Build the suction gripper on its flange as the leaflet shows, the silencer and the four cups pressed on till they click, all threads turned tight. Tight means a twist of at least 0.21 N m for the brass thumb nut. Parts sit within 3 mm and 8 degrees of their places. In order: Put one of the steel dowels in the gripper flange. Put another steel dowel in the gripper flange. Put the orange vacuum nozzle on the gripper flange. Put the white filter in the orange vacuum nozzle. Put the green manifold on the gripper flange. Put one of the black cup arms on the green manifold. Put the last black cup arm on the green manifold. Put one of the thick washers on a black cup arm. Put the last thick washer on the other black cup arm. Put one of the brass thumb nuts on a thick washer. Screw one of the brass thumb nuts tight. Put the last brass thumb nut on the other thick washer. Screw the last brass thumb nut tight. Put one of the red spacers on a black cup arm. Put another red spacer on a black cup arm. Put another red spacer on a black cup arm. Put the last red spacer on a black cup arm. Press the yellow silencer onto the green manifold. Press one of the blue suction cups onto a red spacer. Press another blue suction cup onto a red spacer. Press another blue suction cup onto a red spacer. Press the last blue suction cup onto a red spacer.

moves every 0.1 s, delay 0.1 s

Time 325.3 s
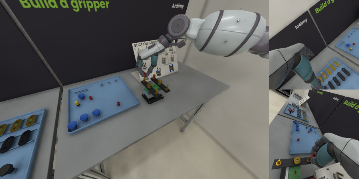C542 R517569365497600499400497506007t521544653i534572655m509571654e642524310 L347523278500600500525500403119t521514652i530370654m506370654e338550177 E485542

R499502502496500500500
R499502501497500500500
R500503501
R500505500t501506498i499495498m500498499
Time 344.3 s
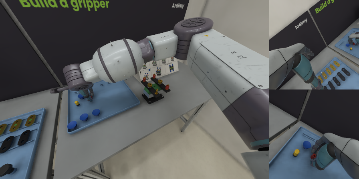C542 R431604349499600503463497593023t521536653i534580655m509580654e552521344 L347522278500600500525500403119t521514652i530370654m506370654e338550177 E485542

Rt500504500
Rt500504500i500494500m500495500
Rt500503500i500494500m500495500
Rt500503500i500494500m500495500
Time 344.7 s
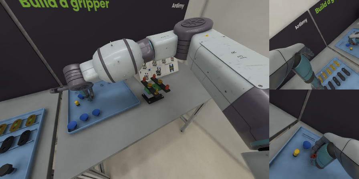C542 R431604349499600503463497593012t521541653i534573655m509574655e552521344 L347522278500600500525500403119t521514652i530370654m506370654e338550177 E485542

Rt500499500i500498499m500495500
Rt500503499i499498499m500499499
Rt501507498i499497498m500499498
Rt501510497m500499498
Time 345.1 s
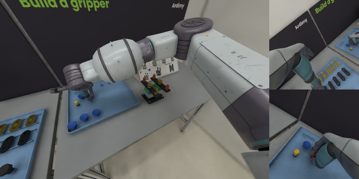C542 R431604349499600503463497593010t521541653i534570655m509571655e552521344 L347522278500600500525500403119t521514652i530370654m506370654e338550177 E485542

R501496500t501507498
R502488499m500497499
R509480499500497500500
R519476498500493500500e527482497
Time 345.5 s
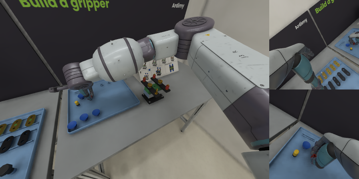C542 R432600348499600503463497593008t522543652i534570654m509572654e555519344 L347522278500600500525500403119t521514652i530370654m506370654e338550176 E485542

R531475497500490500500t500506499i499496499
R540475495500486500500t500507498
R546478495500484500500t500508498m500496498e564490490
R549479496500483500500e567490485
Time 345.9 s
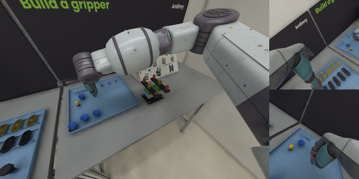C542 R448590347498600504445496583008t521543653i534570655m509572654e577513341 L347523278500600500525500403119t521514652i530370654m506370654e338551177 E485542

R550481495499483500500t501508498e568493481
R550481494499483500500e568499478
R550481495499482500500e567498473
R551483495499482500500
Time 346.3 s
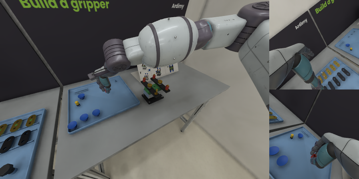C542 R467582345497600503428496569008t521543653i534570655m509572654e606511332 L347523278500600500525500403119t521514652i530370654m506370654e338551177 E485542

R550483495499483500500
R550482495499483499500
R550482495499482499500e553506464
R550482495499482500500e549507462
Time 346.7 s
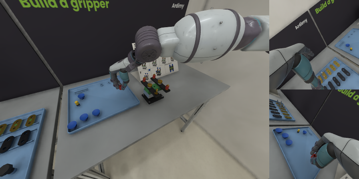C542 R488574342497600503412496548008t522543653i534570655m509572654e631513318 L347522278500600500525500403119t521514652i530370654m506370654e338550177 E485542

R550483495499483500500
R551484495499483499500
R550485496499483499500
R547488496499483499500
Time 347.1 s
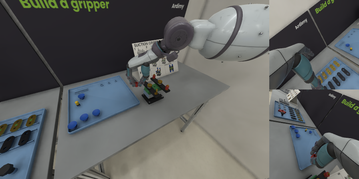C542 R512567340496600502402495521008t522543653i534570655m509572654e648520302 L347523278500600500525500403119t521514652i530370654m506370654e338551177 E485542

R542492497498485499500e523512474
R537496497498487499500e516508479
R529502497499490499500
R520510498499493499500
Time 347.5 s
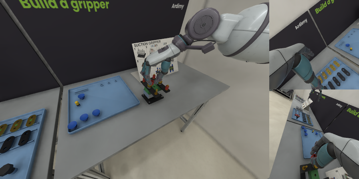C542 R527564338495600501400495503008t522543653i534570655m509572654e657525292 L347523278500600500525500403119t521514652i530370654m506370654e338551177 E485542

R512513499499495499500
R505512500
R501508500
R499504500
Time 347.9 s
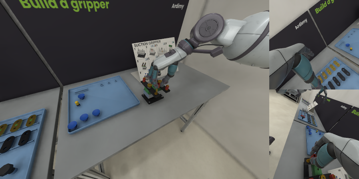C542 R531569338496600500400496497008t522543653i534570655m509572654e658528290 L347523278500600500525500403119t521514652i530370654m506370654e338550177 E485542

hold
hold
hold
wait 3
R500501500499500499500
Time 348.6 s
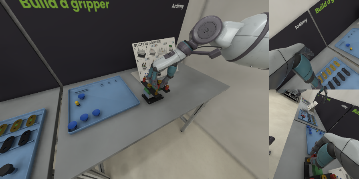C542 R531570338496600500400496497008t522543653i534570655m509572654e658528290 L347523278500600500525500403119t521514652i530370654m506370654e338550177 E485542

R500502501498500498500
R499504501
R499506500499500499500
R500507500
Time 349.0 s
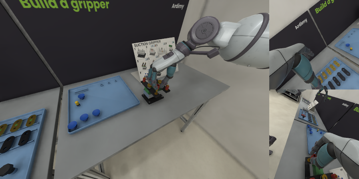C542 R531571338498600498400498497008t522543653i534570655m509572654e657528292 L347523278500600500525500403119t521514652i530370654m506370654e338550177 E485542

R500506500
hold
R500501500
hold
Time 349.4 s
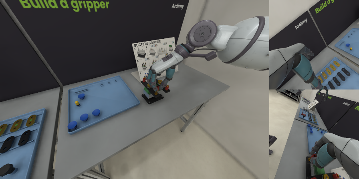C542 R531573338499600498400499497008t522543653i534570655m509572654e657528292 L347523278500600500525500403119t521514652i530370654m506370654e338550177 E485542

hold
R500505500
R500510500
R500512500
R500511500
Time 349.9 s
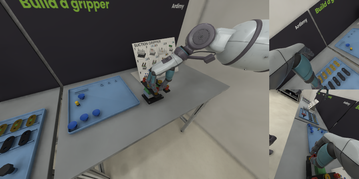C542 R531576338499600497400499498008t522543653i534570655m509572654e657529292 L347523278500600500525500403119t521514652i530370654m506370654e338550177 E485542

R500509500
R500506500
hold
hold
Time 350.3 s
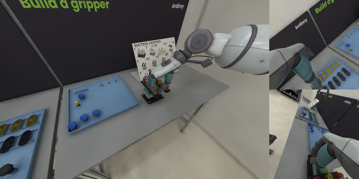C542 R531579338499600498400499497008t522543653i534570655m509572654e658530292 L347523278500600500525500403119t521514652i530370654m506370654e338550177 E485542

hold
Rt500504499i500498500m500498500
Rt499500500i500499500m500499500
Rt500499500i500501500m500501500
hold
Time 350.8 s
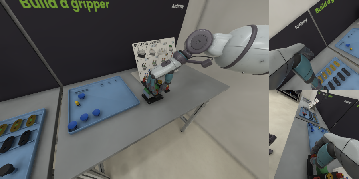C542 R531579338499600498400499497010t521541653i534571655m509572654e658530292 L347523278500600500525500403119t521514652i530370654m506370654e338550177 E485542

Rt500499500i500502500m500501500
Rm500502500
Rt500495500i500505500m500505500
Rt500496500
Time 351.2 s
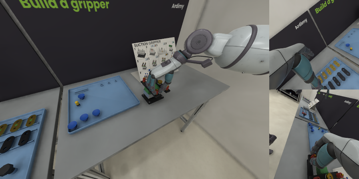C542 R531579338499600498400499497014t521540653i534573655m509575654e658530292 L347523278500600500525500403119t521514652i530370654m506370654e338550177 E485542

Ri500505500
Rt501500500i500503500
Rt500501500m500501500
hold
hold
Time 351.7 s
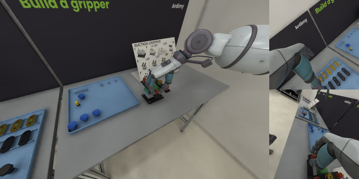C542 R531579338499600498400499497021t521538653i534578655m509578654e658530292 L347523278500600500525500403119t521514652i530370654m506370654e338550177 E485542

R500492500t500499500i500501500m500501500
R500484500e499493500
R499478500e498490501
R496476500500501500500
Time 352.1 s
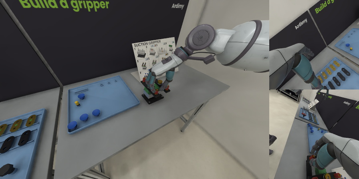C542 R531573338498600498400498497022t521537653i534579655m509579654e657527292 L347523278500600500525500403119t521514652i530370654m506370654e338550177 E485542

R487479500500502500500
R477485501500503500500
R465493501500505500500
R456499500500506500500e477486528
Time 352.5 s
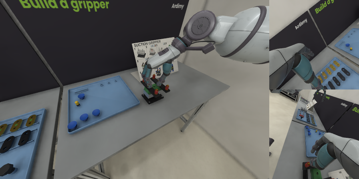C542 R522567338499600498400499502022t521537653i534579655m509579654e652523298 L347523278500600500525500403119t521514652i530370654m506370654e338550177 E485542

R450504499501506501500e471484531
R448506499501507501500e467483532
R448508498501507501500e465485532
R448509498501507502500e462487531
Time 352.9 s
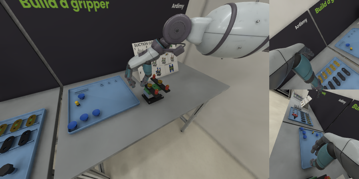C542 R500569338499600498401499512022t521537653i534579655m509579654e637516312 L347523278499600500525500403119t521514652i530370654m506370654e338550177 E485542

R448510499501507502500e460487530
R448511499501507502500e456487529
R448510499501506502500e454486527
R448510499501506501500e452488526
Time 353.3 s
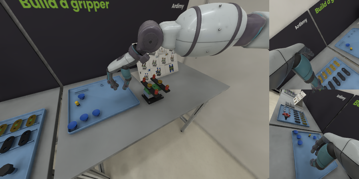C542 R478573337497600499402498522022t521537653i534579655m509579654e618510325 L347523278499600500525500403119t521514652i530370654m506370654e338550177 E485542

R448509499501507501500e450489524
R448510499501507502500e448493522
R448510499501507502500e448493519
R448511499501507501500
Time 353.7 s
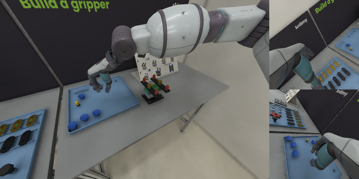C542 R455577337497600500405497532022t521537653i534579655m509579654e596506335 L347523278499600500525500403119t521514652i530370654m506370654e338550177 E485542

R448510499501507501500
R449511499502507501500e445501513
R452513500502507501500e447502510
R455514499501506502500e453506508
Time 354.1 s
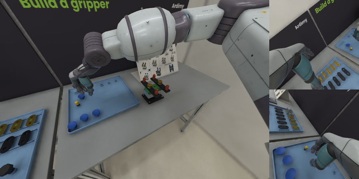C542 R434582337497600501409496541022t521537653i534579655m509579654e572506340 L347523278499600500525500403119t521514652i530370654m506370654e338550177 E485542

R461515499501505502500e459509506
R468516500501504501500
R477518501501503500500
R485517501501502501500
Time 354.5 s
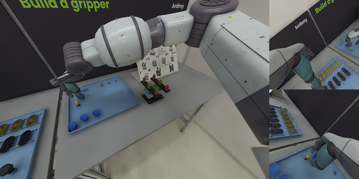C542 R419589336496600502412496547022t521537653i534579655m509579654e557510342 L347523278500600500525500403119t521514652i530370654m506370654e338550177 E485542

R493514500
R498511500
hold
R500502500500501500500
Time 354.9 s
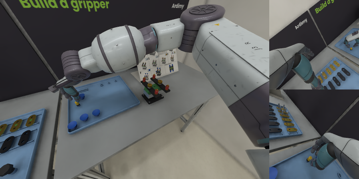C542 R418593336495600502412495548022t521537653i534579655m509579654e554513343 L347523278500600500525500403119t521514652i530370654m506370654e338550177 E485542

hold
hold
hold
R501500501
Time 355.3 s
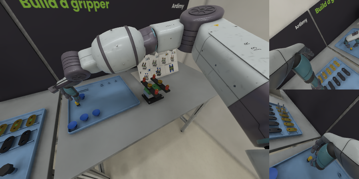C542 R418593336495600502413495548022t521537653i534579655m509579654e554513343 L347523278500600500525500403119t521514652i530370654m506370654e338550177 E485542

hold
hold
hold
R499507499e496501500
R498513498e496505501
